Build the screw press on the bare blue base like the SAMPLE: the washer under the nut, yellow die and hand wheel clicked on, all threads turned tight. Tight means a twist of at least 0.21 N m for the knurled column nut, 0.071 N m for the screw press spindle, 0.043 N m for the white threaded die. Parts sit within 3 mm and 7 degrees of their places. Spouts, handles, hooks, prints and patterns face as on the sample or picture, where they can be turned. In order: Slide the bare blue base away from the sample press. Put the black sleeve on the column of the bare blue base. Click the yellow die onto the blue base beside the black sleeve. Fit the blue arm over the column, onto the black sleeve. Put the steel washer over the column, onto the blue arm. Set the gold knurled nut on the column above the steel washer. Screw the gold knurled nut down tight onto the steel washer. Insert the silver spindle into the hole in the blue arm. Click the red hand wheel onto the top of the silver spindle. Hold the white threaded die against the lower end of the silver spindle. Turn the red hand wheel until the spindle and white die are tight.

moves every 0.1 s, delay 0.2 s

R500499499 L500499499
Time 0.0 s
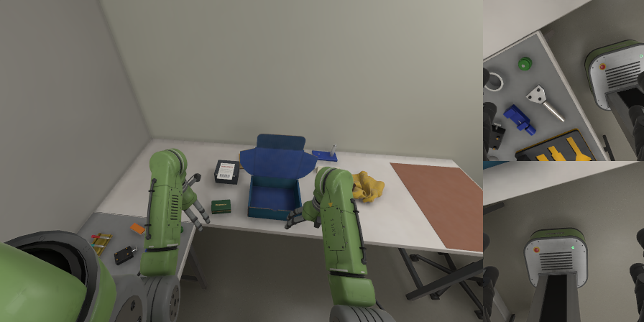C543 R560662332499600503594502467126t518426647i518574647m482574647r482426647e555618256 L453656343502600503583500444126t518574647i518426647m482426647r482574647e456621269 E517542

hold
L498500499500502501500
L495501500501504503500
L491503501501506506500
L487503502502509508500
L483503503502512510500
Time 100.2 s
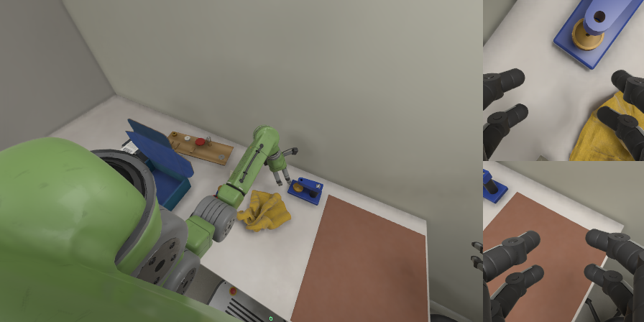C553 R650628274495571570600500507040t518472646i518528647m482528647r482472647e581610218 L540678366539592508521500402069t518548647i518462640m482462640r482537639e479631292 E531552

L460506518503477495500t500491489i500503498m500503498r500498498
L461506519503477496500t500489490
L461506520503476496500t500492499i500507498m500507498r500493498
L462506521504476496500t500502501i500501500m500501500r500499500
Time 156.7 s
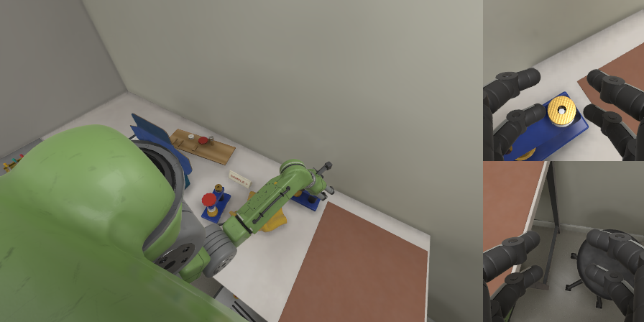C552 R645652185526571566593500463040t518472646i518529647m482529647r482471647e568617191 L579664347564571529542500409044t518530647i518470646m482472646r482530647e482634279 E539551

L476510514501525497500t500516500i500483500m500482500r500517500
L473518517500528496500
L473521518500530496500
L474521517500530495500
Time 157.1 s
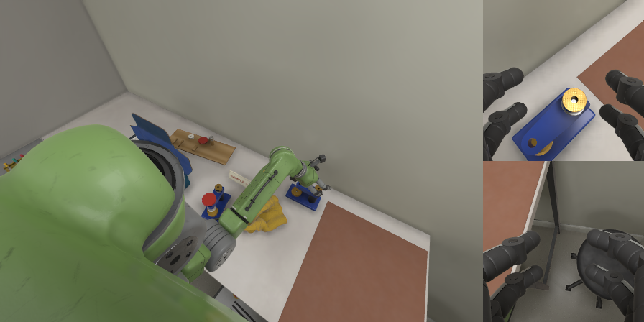C552 R645652186526571566593500463040t518472646i518529647m482529647r482471647e568617191 L572664351571569511515500401083t518550647i518451647m482451647r482549647e482634285 E539551

L475520516499529495500
L478518514499529496500
L482520511499525497500
L487527507499515499500
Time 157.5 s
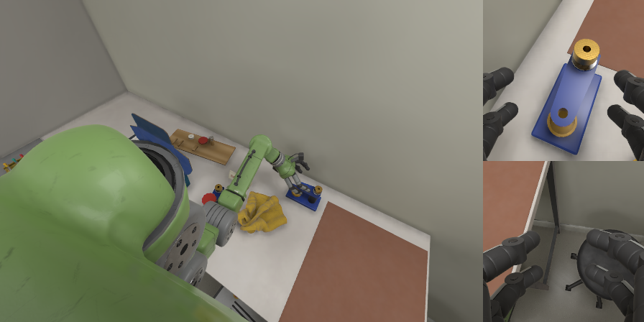C552 R645652185526571566593500463040t518472646i518529647m482529647r482471647e568617190 L562673357574564478472500404089t518553647i518448647m482447647r482552647e485630303 E539551

L493531502500506500500
L502529496
L509524492
L511519492
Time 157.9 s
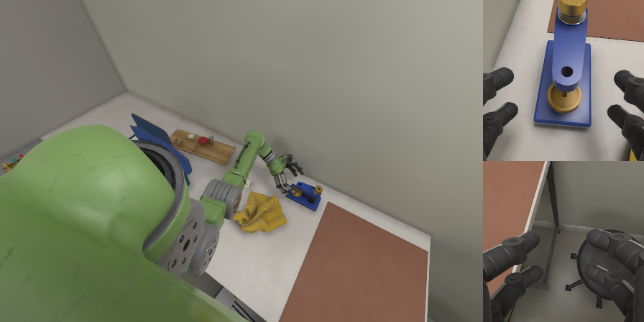C552 R645652185526571565593500463040t518472646i518529647m482529647r482471647e568617190 L557685358569562463453500412089t518553647i518447647m482447647r482552647e487629311 E539551

L509517494
L506514496
L503511497t500494500i500505500m500504500r500496500
L501504499t500488500i500510500m500510500r500490500
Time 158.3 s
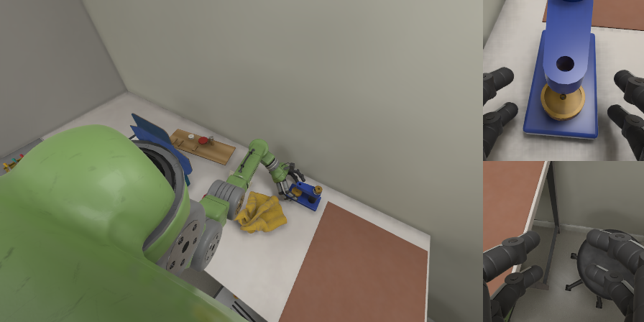C552 R645652185526571566593500463040t518472646i518529647m482529647r482471647e568617190 L562693356569562463453500412089t518553647i518447647m482447647r482552647e489631312 E539551

Lt500488500i500512500m500512500r500488500
L499499499i500511500m500511500r500489500
Lt500496500i500505500m500499500r500501500
Lt500497500i500504500m500499500r500501500
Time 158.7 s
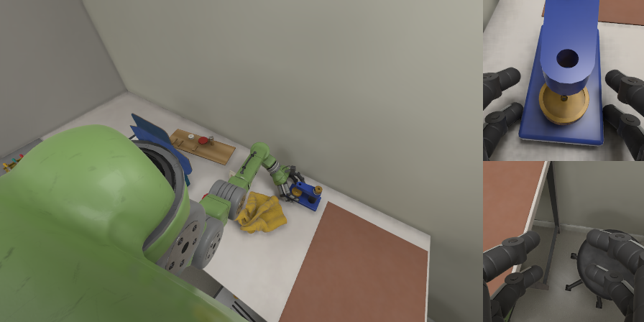C552 R645652185526571565593500463040t518472646i518529647m482529647r482471647e568617190 L563695356569562464453500412068t518541647i518457647m482454647r482545647e489631312 E539551

Lt500502500i500509499m500511499r500489499
Lt500490498i500527494m500531495r500469495
Lt500476493i500542484m500548486r500452485
Lt500472492i500539483m500552483r500448482
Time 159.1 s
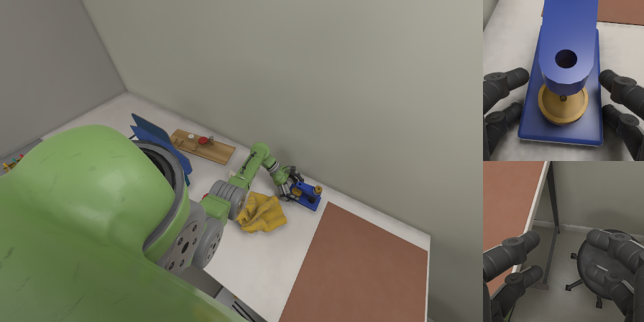C552 R645652185526571565593500463040t518472646i518529647m482529647r482471647e568617190 L563695356569562464453500412058t518540647i518465646m482454646r482544646e489631312 E539551

Lt500509502i500478505m500508500r500494500
Lm500509500r500493500
R499499501499499500500 Lm500510500r500492500
R501499504498496499500 Lm500512500r500490500
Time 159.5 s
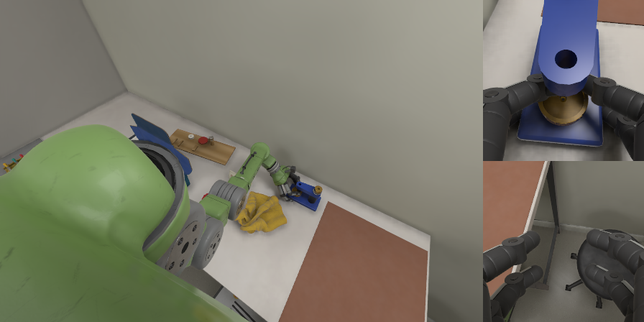C552 R645652185526571565593500463040t518472646i518529647m482529647r482471647e568617190 L563695356569562464453500412021t518525644i518488641m482455646r482544647e489631312 E539551

R503499509496493498500 Lm500514500r500489500
R504500515493489498500 Lm500515499r500487499
R506499518491486497500 Lm500516499r500486499
R507499520490485496500 Lm500518499r500485499
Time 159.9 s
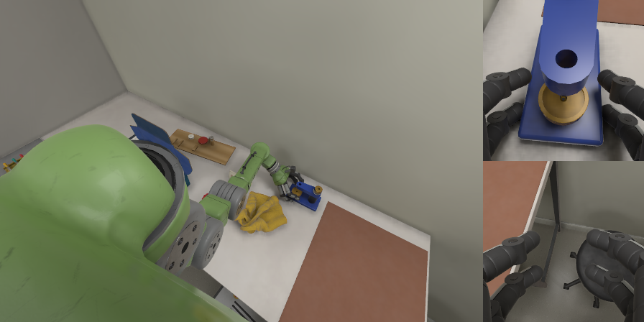C552 R646652188522573564595497470040t518472646i518529647m482529647r482471647e570617191 L563695356569562464453500412059t518538647i518463646m482455647r482544647e489631312 E539551

R506499520490484495500 Lm500519498r500484499
R505499520491484494500 Lm500520498r500482499
R505499520492484494500 Lm500521497r500481498
R505499520492484493500 Lm500522497r500480498
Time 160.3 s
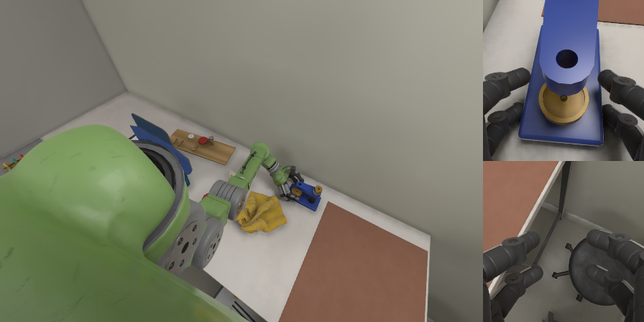C552 R649653197513581557599488494040t518472646i518529647m482529647r482471647e573617194 L563695356569562464453500412059t518538647i518463646m482455647r482544647e489631312 E539551

R505499520492484492500 Lm500524497r500479498
R504499519493484492500 Lm500525496r500478497
R504499519493484492500 Lm500526496r500477497
R503499519494484491500 Lm500527495r500476496
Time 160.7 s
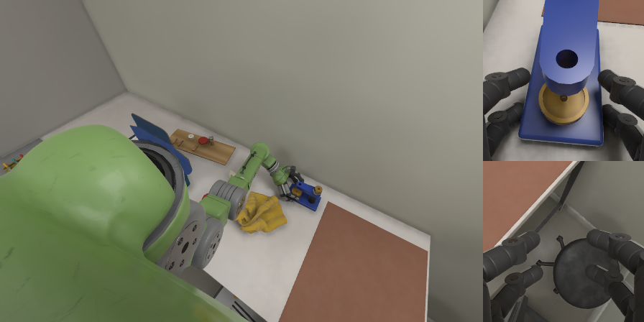C552 R651653205509587549596479519040t518472646i518529647m482529647r482471647e574618197 L563695355569562464453500412059t518538647i518463646m482456647r482544647e489631312 E539551

R503499519495484491500 Lm500528495r500474496
R502500518495485490500 Lm500529495r500473496
R502500517496485490500 Lm500530494r500472495
R501500517497484490500 Lm500531494r500471495
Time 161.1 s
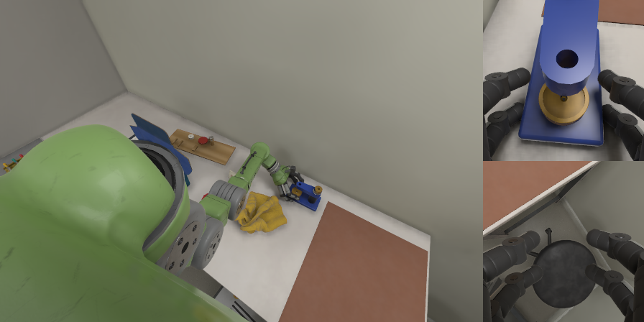C552 R653653213510590543585470544040t518472646i518529647m482529647r482471647e575621201 L563695355569562464453500412059t518538647i518463646m482456647r482544647e489631311 E539551

R502499517497484490500 Lm500532493r500470494
R502499517498484489500 Lm500533493r500469494
R501500516499484489500 Lm500534493r500468494
R500500516500484489500 Lm500535492r500467493
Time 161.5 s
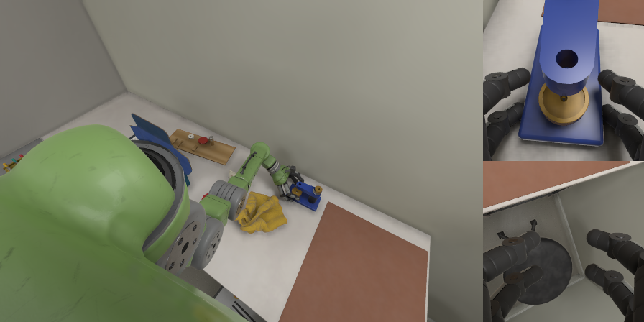C552 R654653221514590541567461563040t518472646i518529647m482529647r482471647e574625203 L563695355569562464453500412059t518538647i518463646m482456647r482544647e489631311 E539551

R500500516500484489500 Lm500536492
R500500516501484489500 Lm500537491r500466492
R500500517501484491500 Lm500538491r500465492
R500499520499484494500 Lm500539490r500464492
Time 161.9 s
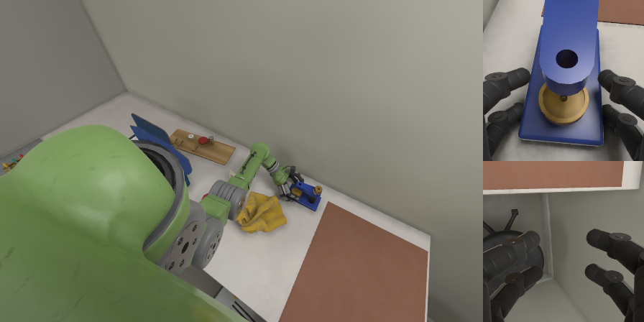C552 R655653228518588545542452577041t518472646i518529647m482529647r482471647e573629204 L563695355569562464453500412059t518538647i518463646m482456647r482544647e489631311 E539551

R500499524496483496500 Lm500540489r500463491
R498500526494482497500 Lm500541489r500462491
R497499527493482497500 Lm500542489r500461490
R497499526493483497500 Lm500543489r500460490
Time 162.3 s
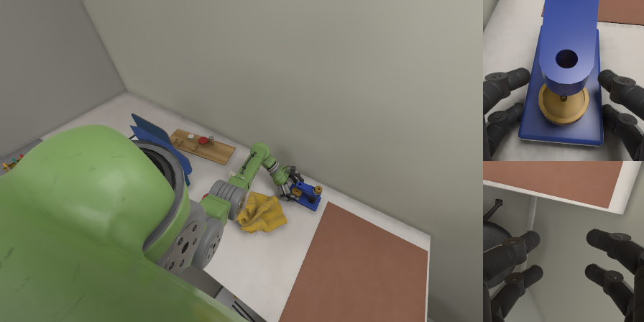C552 R655654238514588546518452586041t518472646i518529647m482529647r482471647e576629207 L563695355569562464453500412059t518538647i518463646m482456647r482544647e489631311 E539551

R496499525494483497500 Lm500543488r500459489
R494499524494482496500 Lm500544488r500458489
R494499520495485497500
R496499511497492498500 Lr500457488
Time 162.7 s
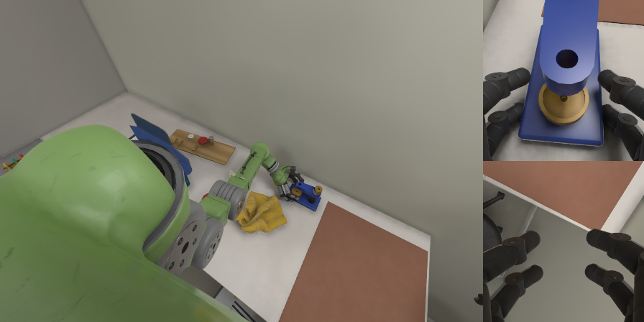C552 R654654249507592539492461592041t518472646i518529647m482529647r482471647e580627212 L563695355569562464453500412059t518538647i518463646m482456647r482543647e489631311 E539551

hold
hold
hold
R496499509498493498500
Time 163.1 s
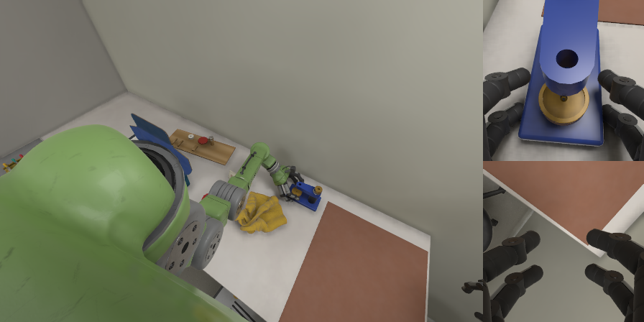C552 R653654253505593536481465592041t518472646i518529647m482529647r482471647e581626214 L563695355569562463453500412059t518538647i518463646m482456647r482543647e489631311 E539551

R492500518496485496500
R490500522495482495500 Lr500457488
R489499521495482495500
R488499521496482494500
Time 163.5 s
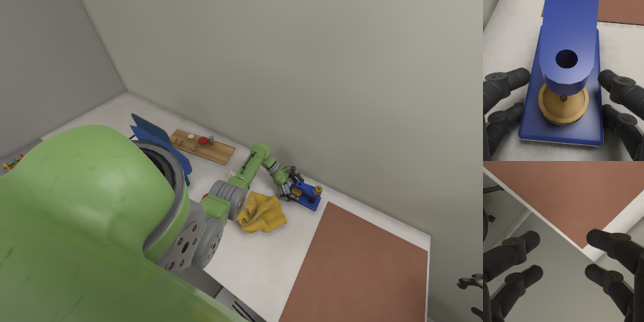C552 R651654258504594533467470590041t518472646i518529647m482529647r482471647e581626217 L563695355569562463453500412059t518538647i518463646m482456647r482543647e489631311 E539551

R487499520496482494500
R487499520496483494500
R486499520497483493500
R485500520498482493500
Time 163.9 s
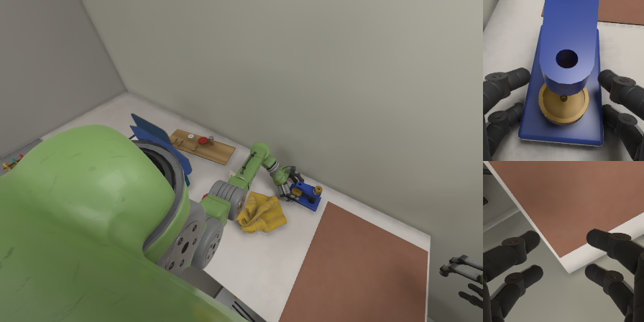C552 R646654267504596528442479579041t518472646i518529647m482529647r482471647e580627221 L563695355569562464453500412059t518538647i518463646m482456647r482543647e489631311 E539551

R484500520498482493500
R484499520499482493500
R484500521499482493500
R483500521499483493500
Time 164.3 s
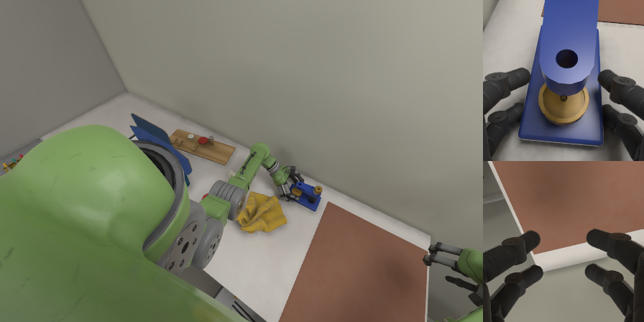C552 R640654276507596526422489562041t518472646i518529647m482529647r482471647e576630224 L563695355569562463453500412059t518538647i518463646m482456647r482543647e489631311 E539551

R482500520500483493500
R482500519500482493500
R483500519499482494500
R484500518498482495500
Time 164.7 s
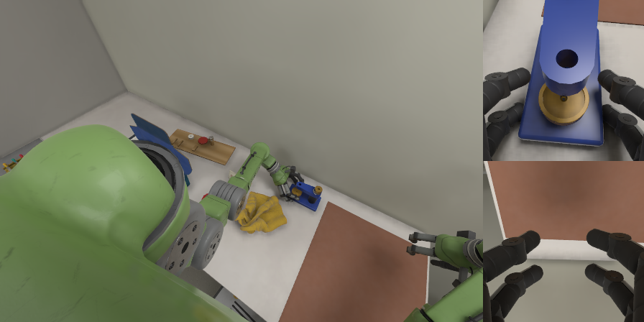C552 R633655285511596527408499539041t518472646i518529647m482529647r482471647e573632227 L563695355569562463453500412059t518538647i518463646m482456647r482543647e489631311 E539551

R485500517497482496500
R485499517496482496500
R484499516496482496500
R484500516496481497500
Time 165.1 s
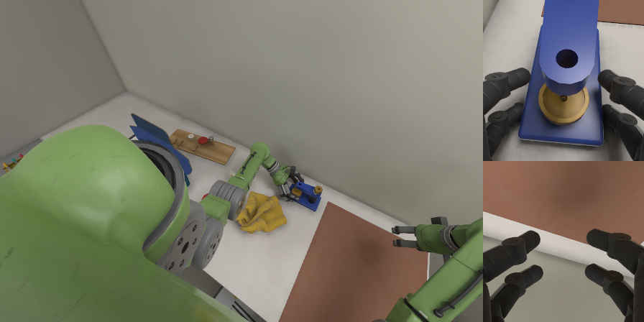C552 R626655293511596526401507513041t518472646i518529647m482529647r482471647e572633231 L563695355569562463453500412059t518538647i518463646m482456647r482543647e489631311 E539551

R484499516496481497500
R483499517495482497500
R483500517496482497500
R483499517496481497500
